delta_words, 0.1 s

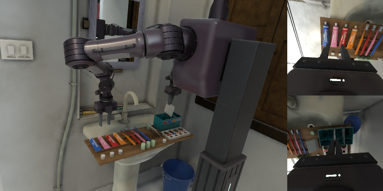R 226 433 1217, -8 99 11, 83 0 57, 3. L -152 481 923, 0 100 0, 81 0 58, 36. Base. Camera 623, 4 31 95, 99 -11 0

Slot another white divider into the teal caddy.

R right 1 down 2 tipaway 0 close 3 L tipaway 0 B500500500
